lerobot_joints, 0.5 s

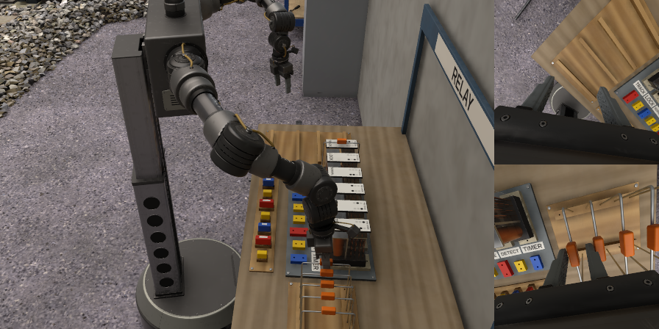R joints 89 78 -123 88 -48 -2 -68, 412 -629 193, 14 -3 -99, -21 -98 0, 30. L joints 94 42 -112 120 -72 -13 8, 454 291 267, 9 4 -99, 38 -93 0, 71. Torso joints 903. Base. Camera 102 -1559 1255, 8 80 -60, 99 -12 -3
{"right_j1.pos": 89.5, "right_j2.pos": 77.7, "right_j3.pos": -123.3, "right_j4.pos": 87.5, "right_j5.pos": -48.4, "right_j6.pos": -1.8, "right_j7.pos": -67.7, "right_grip.pos": 27, "left_j1.pos": 93.7, "left_j2.pos": 41.9, "left_j3.pos": -112.5, "left_j4.pos": 119.8, "left_j5.pos": -72.1, "left_j6.pos": -13.2, "left_j7.pos": 8.3, "left_grip.pos": 64, "t1.pos": 903.2, "forward.pos": 0.0, "left.pos": 0.0, "turn_left.pos": 0.0}

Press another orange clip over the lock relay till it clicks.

{"right_j1.pos": 89.4, "right_j2.pos": 77.7, "right_j3.pos": -123.3, "right_j4.pos": 87.5, "right_j5.pos": -48.3, "right_j6.pos": -1.8, "right_j7.pos": -67.7, "right_grip.pos": 0, "left_j1.pos": 93.7, "left_j2.pos": 41.9, "left_j3.pos": -112.5, "left_j4.pos": 119.7, "left_j5.pos": -72.1, "left_j6.pos": -13.2, "left_j7.pos": 8.3, "left_grip.pos": 64, "t1.pos": 903.2, "forward.pos": 0.2, "left.pos": 0.0, "turn_left.pos": 0.0}
